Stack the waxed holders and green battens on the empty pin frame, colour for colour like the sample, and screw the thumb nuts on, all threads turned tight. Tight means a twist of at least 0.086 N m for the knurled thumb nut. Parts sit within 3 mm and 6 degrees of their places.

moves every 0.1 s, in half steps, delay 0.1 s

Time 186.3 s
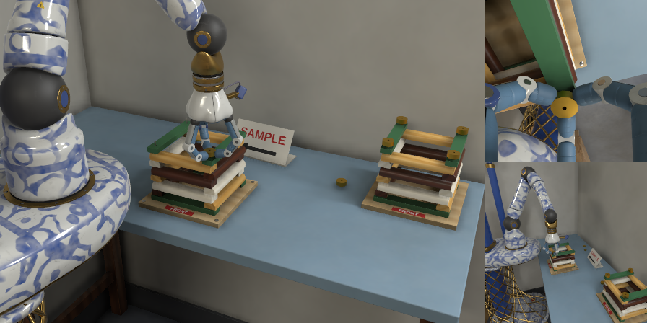C527 R483628507500600500507500400018t500481632i514507631m485509631e423509514

R496500499500620500500
R496502501500618500500t500503498i493498496m505496497
R497502501500600500500t500501499i497499499m502499499
R497502501499572502500t500499500i501500500m500501500
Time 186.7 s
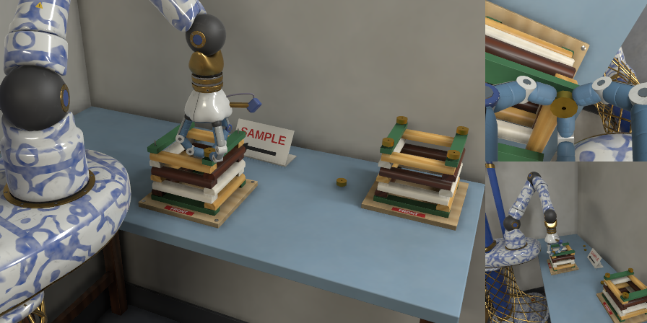C527 R482628506501600500437501423019t500481632i514507631m485509631e420515524

R499502502499516502500t500499500i501501500m499501500
R499500502500456500500t500498500i501501500m498501500
R498498499500412500500t500498500i501502500m498501500
R498498499500390500500t500498500i501501500m498501500
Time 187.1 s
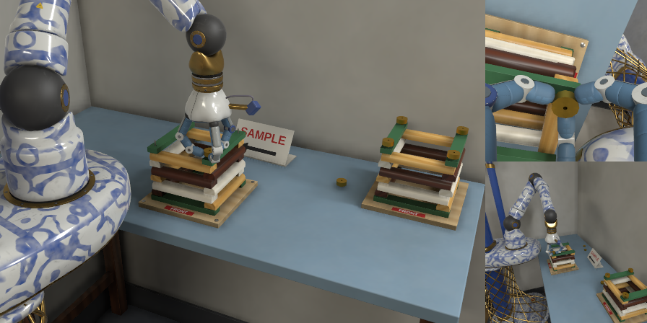C527 R482628507500600500447500415024t500479632i517509632m483510632e420515523

R500498500500382500500
R500496500501380498500i501500499
R500496500503380499500
R500498500500380500500
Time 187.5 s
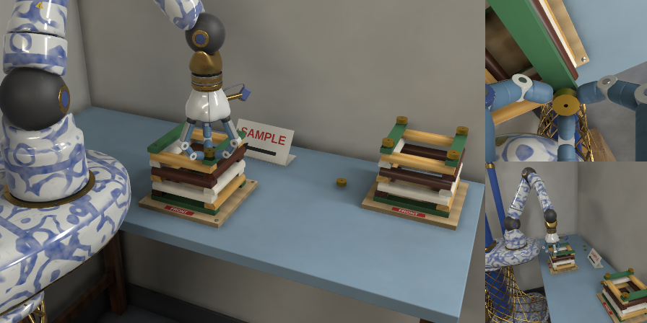C527 R482627507500600500532500405027t500477632i518510632m482511632e423508511

R503500499500380500500
R500500500500380500500
R500498500500382500500e512492470
R500498500500380500500i501501500
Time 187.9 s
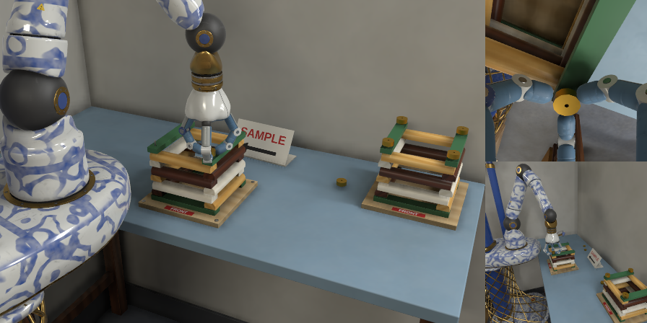C527 R482627507500600500590500456027t500477632i518510631m482511632e426505504

R500500500502380501500i501501501
R500500500502380501500
R500498500500382500500
R500498500500380500500t500500501m499500501
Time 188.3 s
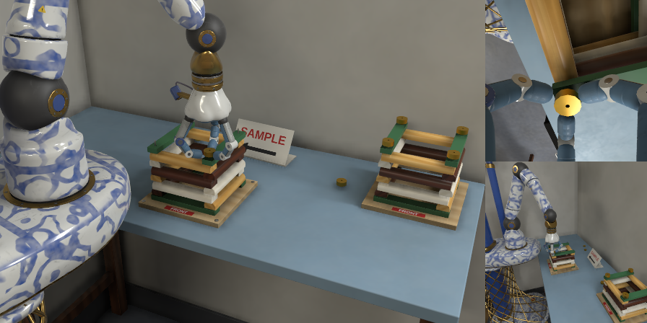C527 R482627507500600500585500552028t500477632i519511632m482511632e429503496

R500500500500380500500
R501500498500382500500
R500500500500380500500m499501500
R500498500500380500500
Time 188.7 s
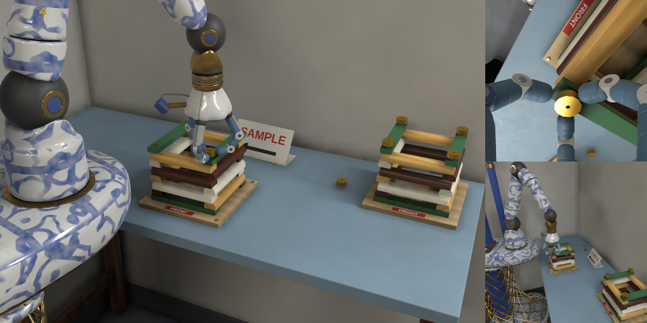C527 R482627507500600500513500599028t500477633i519511632m481511633e430503493

R500498500500380500500i501501500
R500500500500380500500
R500500500500380500500
R500500500500380500500
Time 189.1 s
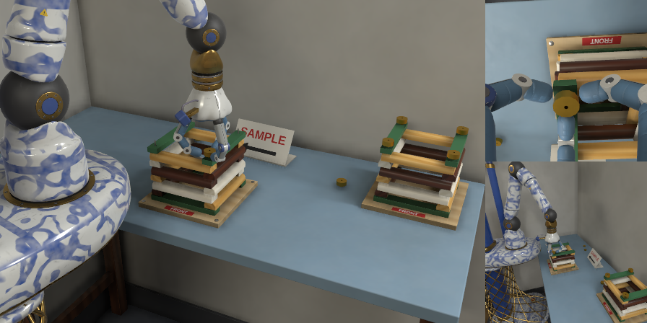C527 R482627507500600500431500572030t500477633i520511632m480512632e431503490

R500502500500380500500
R500502500502384501500t500503500i498499500m502499500e503500497
R500502500502400501500t500505500i496498500m504497500
R500502500500424500500t500505500
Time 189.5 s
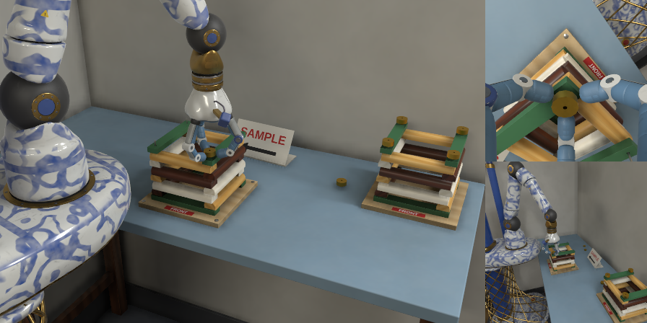C527 R482627507500600500400500497026t500480633i518511632m482511633e432503489

R501502498500456500500t500501500i496498500m504498500
R498500499t500498499i496498500m500501500
R498500499i496498500
Ri498499500
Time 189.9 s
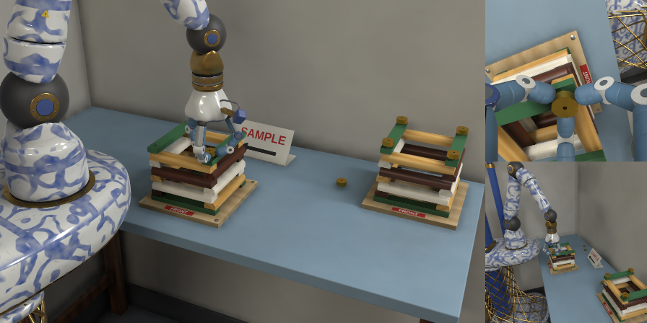C527 R482628507500600500402500478023t500479633i514509633m482510633e433503489

R500500500500506500500t500503499i498499498m504498498
R500500500500530500500t500504498i497498497m506497497
R500500500500558500500t500504499
R500500500498588499500i496498497m505496497
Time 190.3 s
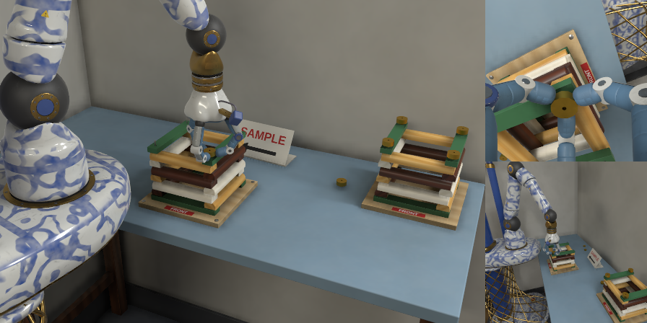C527 R482628507500600500400500493020t500480632i514508632m484510632e433503489

R500498500498608499500t500504498i495498497m506495496
R500498500500620500500i494498497
R500500500500622500500t500505497i493498496m507494495
R502500501500620500500i492497495m508493494
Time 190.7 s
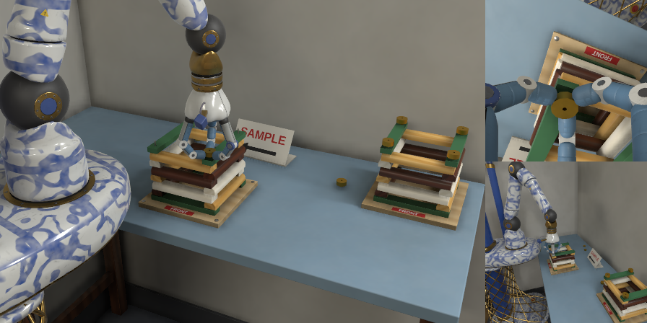C527 R482628507500600500434500575019t500482631i514507631m484510632e432503491

R503498499500620500500m509493494
R503498499500620500500
R501498498500622500500
R501498498500620500500
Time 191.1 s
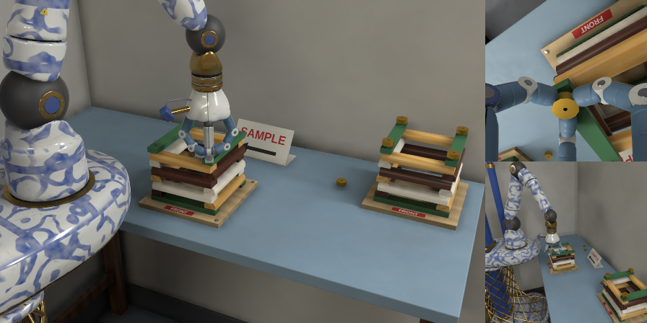C527 R482628507500600500517500599019t500482631i514507631m485511632e431503493

R501498496499620502500e493504521
R501498496499620502500i491497495
R501498496500620500500m507492495
R499498496500620500500i490498495
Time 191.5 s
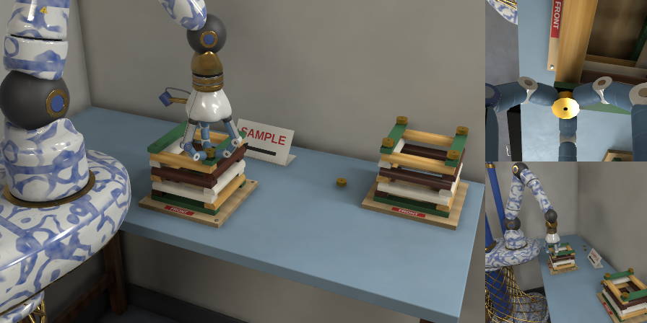C527 R482628507500600500587500549019t500482631i515508632m485511632e429504497

R499498496500620500500i491498495
R499500496500620500500i490498495e489506528
R499500496500622500500
R497498495500620500500
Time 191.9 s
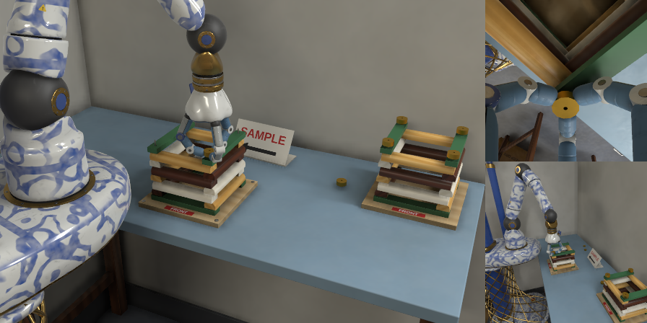C527 R482628507500600500596500473019t500482631i514508632m485510632e428505501

R497498497500620500500
R497500497499620502500
R497500497499620502500e482518549
R497500497500620500500
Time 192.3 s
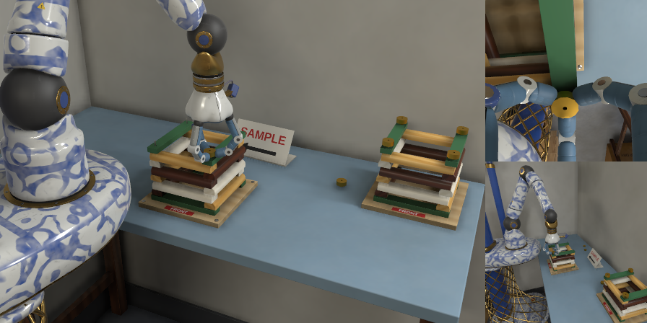C527 R483628507500600500539500408019t500482632i514507632m485509632e425507509

R496500499498620499500
R496500499498620499500
R496500501500616500500t500504498i493499496m506496496
R496498501500600500500t500501499i498500499m502499499
